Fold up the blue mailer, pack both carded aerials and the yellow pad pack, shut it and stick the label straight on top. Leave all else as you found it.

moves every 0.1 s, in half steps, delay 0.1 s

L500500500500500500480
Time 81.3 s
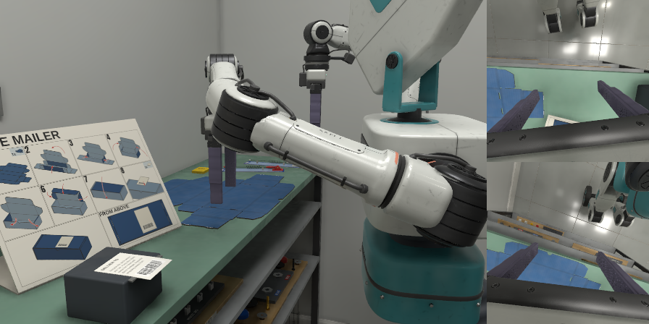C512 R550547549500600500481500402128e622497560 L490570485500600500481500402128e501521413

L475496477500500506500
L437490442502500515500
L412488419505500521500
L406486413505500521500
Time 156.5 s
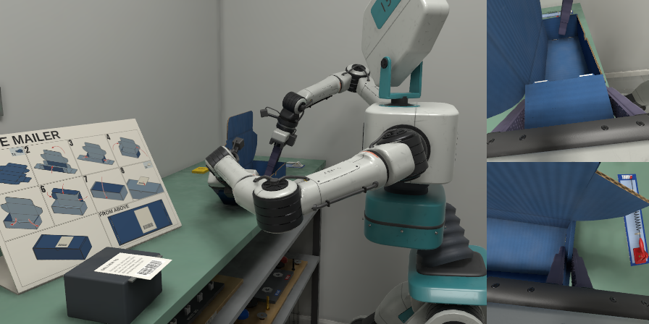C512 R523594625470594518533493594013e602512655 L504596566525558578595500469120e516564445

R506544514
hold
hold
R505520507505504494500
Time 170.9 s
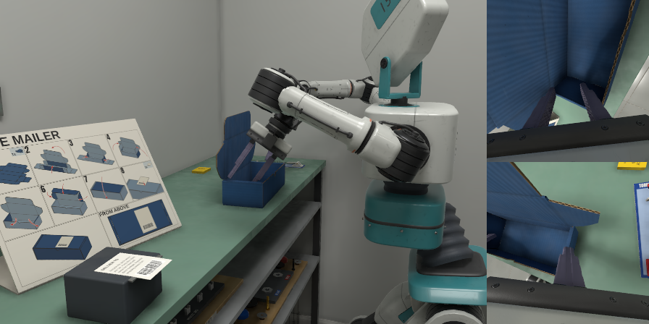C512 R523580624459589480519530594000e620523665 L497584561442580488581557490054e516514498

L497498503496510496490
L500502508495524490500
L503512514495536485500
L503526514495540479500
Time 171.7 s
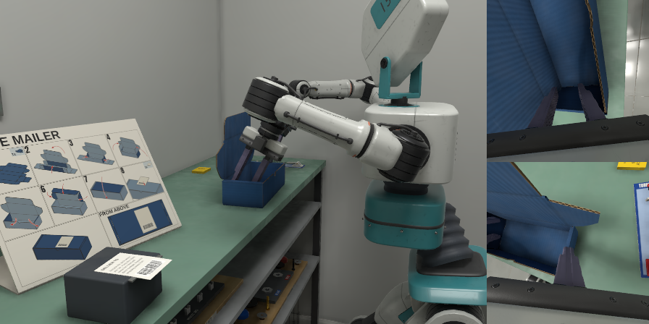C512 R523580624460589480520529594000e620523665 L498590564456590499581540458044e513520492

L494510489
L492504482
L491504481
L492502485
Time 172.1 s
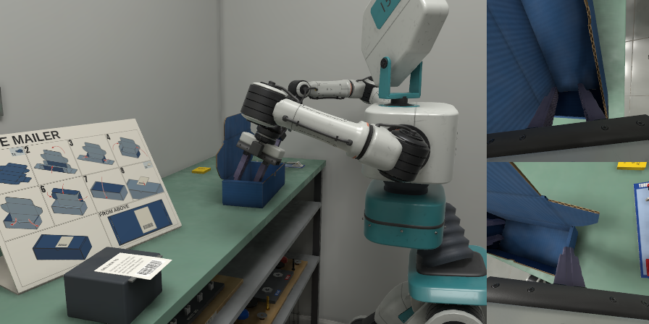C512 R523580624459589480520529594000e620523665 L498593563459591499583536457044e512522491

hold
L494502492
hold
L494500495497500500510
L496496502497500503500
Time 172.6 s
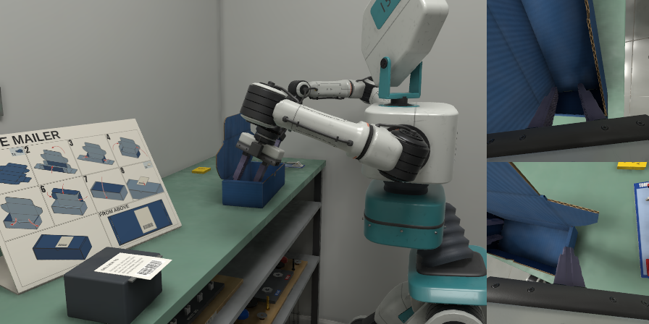C512 R523580624460589480520530594000e620523665 L498593562460591499583536457044e511522489

L498488511499498507500
L500472511503496511500
L502460504508492518500
L501458496509480522500
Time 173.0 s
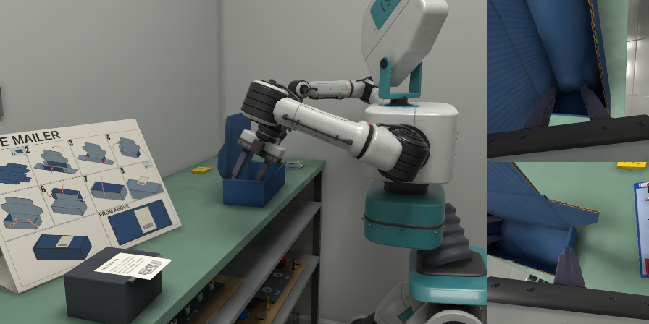C512 R523580625460589481520529594000e620523665 L498590564456590500582540459054e512520491

L498462493508470524500
L494478492505462518500e518476536
L493496490502458513500
L494508489500472506500
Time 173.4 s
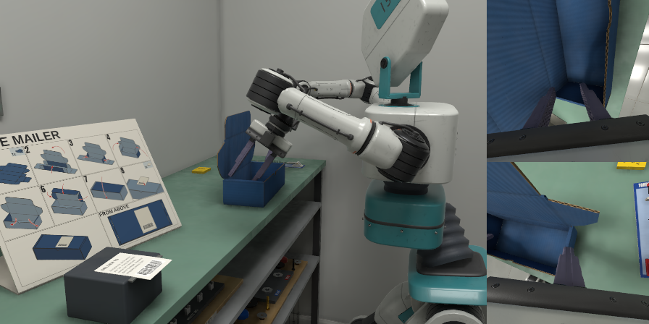C512 R523580625460589481520529594000e620523665 L497582562442581492581556482054e517514498

L495516490
L497522494
L497528497
L497534497
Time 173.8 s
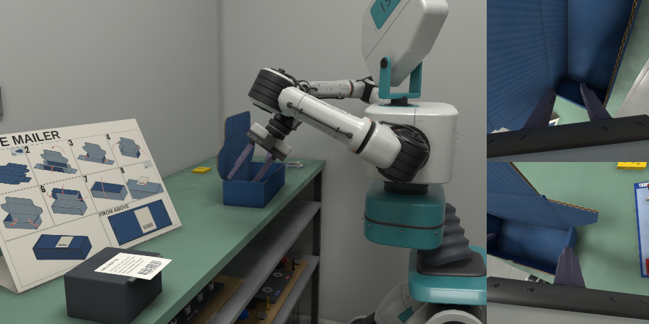C512 R523580624460589481520529594000e620523665 L497584560441580488581558489054e516515498

L496542496
L497540494
L497540494
L496538496498498487507
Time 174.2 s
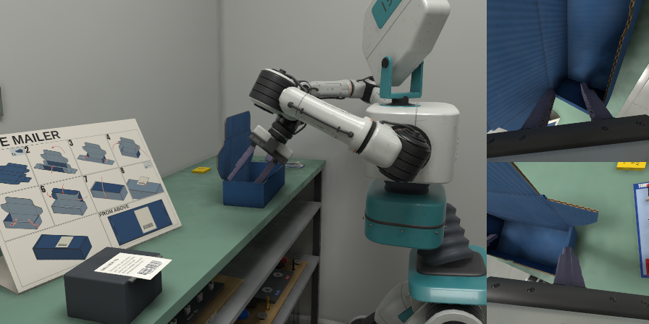C512 R523580624459589481520529594000e620523665 L497586560437577488578562489057e516515500

hold
hold
hold
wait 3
R500496500511502491500 L500516500
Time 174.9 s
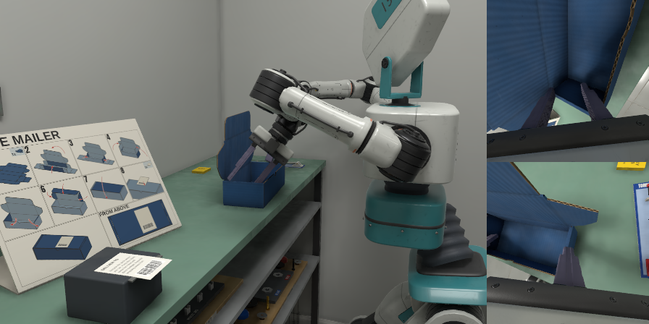C512 R523580624459589481520529594000e620523665 L497586560437576487577562490057e517515500

R501466499521504489540e474450476 L504490504501502482490
R510422509525506490540e486438471 L516456504509518470500
R524396527524506492540e499442472 L524424492517532458489
R502400545518500492540 L525416455522532444500
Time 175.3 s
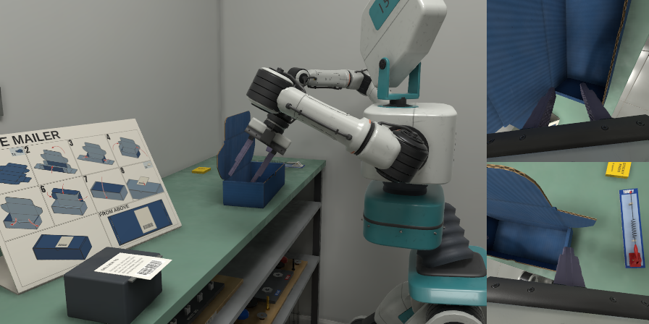C512 R525566627465594497525513596006e617512659 L500576560453588498587546483045e515513488

R467420559510494493538 L519422417523524434500
R439446572501486493500 L517424402522520441500
R433474585497482492500 L519428406519518455500
R459506595500486492500 L513456441510510474500
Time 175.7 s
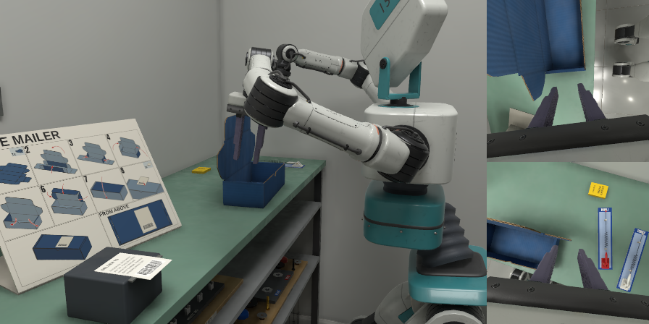C512 R515553643471596496517509598044e606509655 L504559541494598518595511472043e515519459

R490536599507488493500 L505488480
R520562600512490492500e509524519
R533580591512492492500e524528525
R518592571508494494500 L500502500500500500500
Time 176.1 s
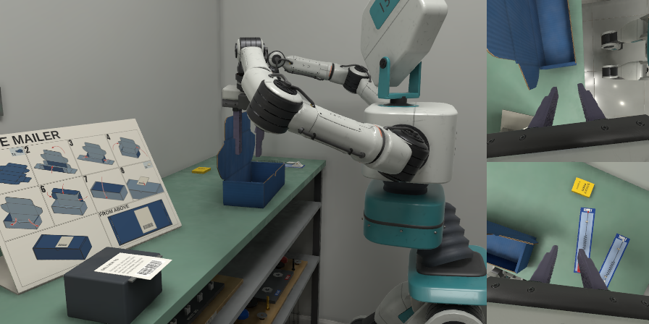C512 R517562661477597499511504599044e604513657 L504558538498598519595507471043e515519457

R495598555506496497500
R466602540
R450594525
R464558510
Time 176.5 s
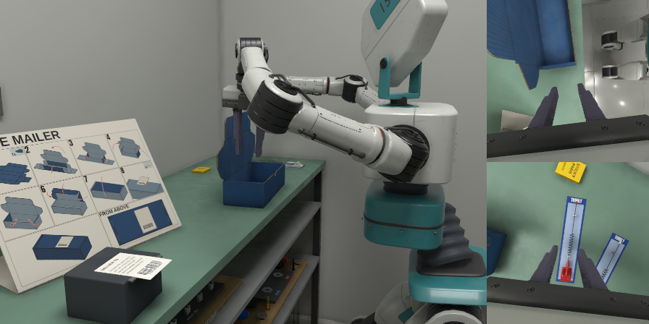C512 R512586673480598501508500600044e600523660 L504558538498598519595507471043e515520457

R486518503
hold
hold
hold
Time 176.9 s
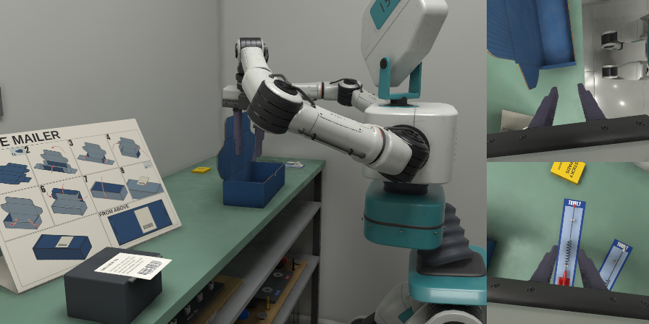C512 R511588673479598502508500600044e598524659 L504558538498598519595507471043e515520457

hold
L501498499
hold
hold
hold
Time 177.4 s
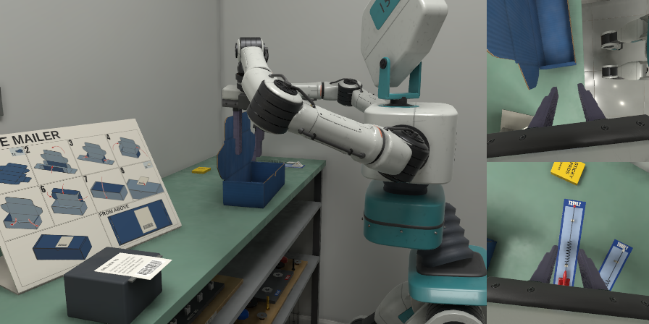C512 R510588673479598502508500600044e599524659 L505557538498598519595507471043e515520457

R499524501
R499544504500498500500
R499542504
R499528501
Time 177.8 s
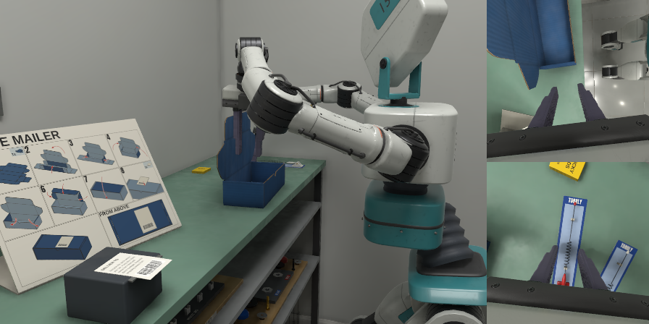C512 R510594674479598501507500600044e598526660 L505557538498598519595507471043e515520456

R500516500
R500510500
hold
R500502500
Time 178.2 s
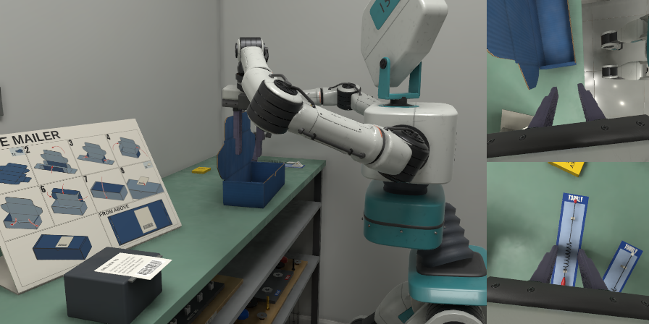C512 R510598674479598501507500600044e598528660 L505557538498598519595507471043e515520457

R500500500500500500460
R500500500500500500460
R500500500500500500460
R500500500500500500466
hold
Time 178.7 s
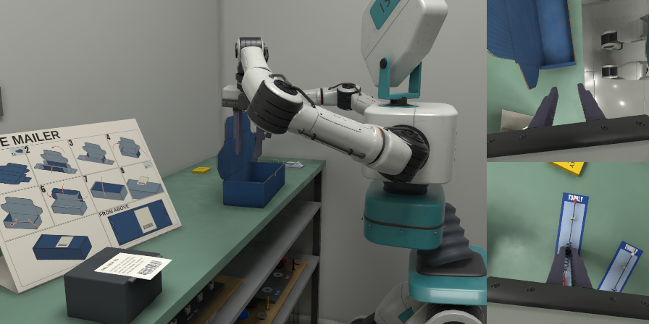C512 R510598674479598501507500600011e598528660 L505557538498598519595507471043e515520457

hold
R500498500
R500486500
R500470500e500482494
R500448500
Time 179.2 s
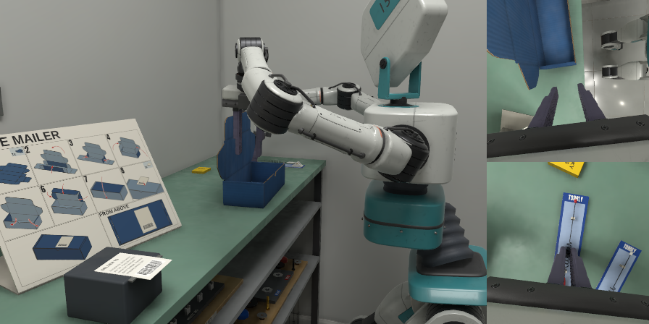C512 R510596674479598501507500600010e598528660 L505558538498598519595507471043e515520457

R500436500
R501456499
hold
hold
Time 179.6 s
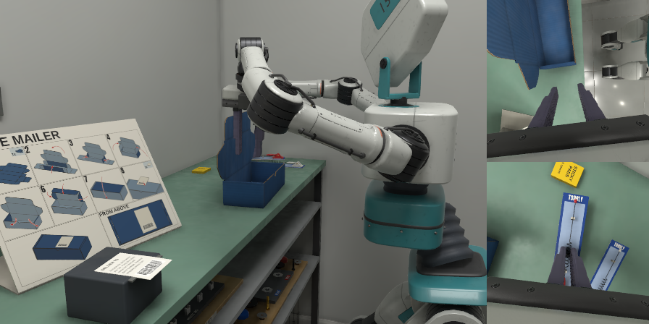C512 R510586674479598501507500600010e598523659 L505558538498598519595507471043e515520457

hold
R513448501
R526396502500498500500
R527376495500496500500
R518382484503494500500
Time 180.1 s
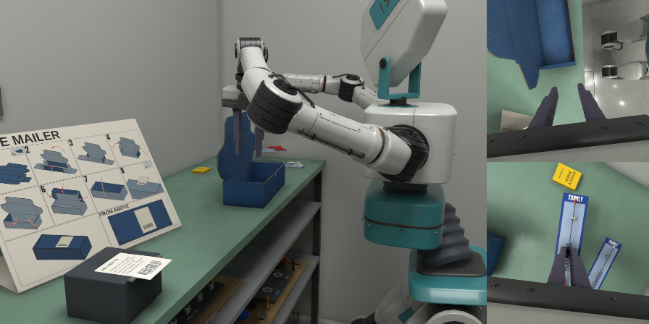C512 R514571674478598501506500600010e601517657 L505557538498598519595507471043e515520457

R502386469506480503500e492450471
R491388451509468505500
R485396434510462507500
R483408421510460507500
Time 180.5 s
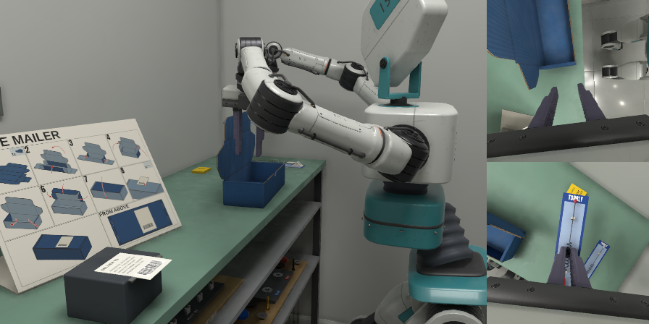C512 R514546666475597502489495599010e599507651 L505557538498598519595507471043e515519457

R489422408512454508500
R497432397513446509500
R510450389515438511500
R519468385515434511500e530482500
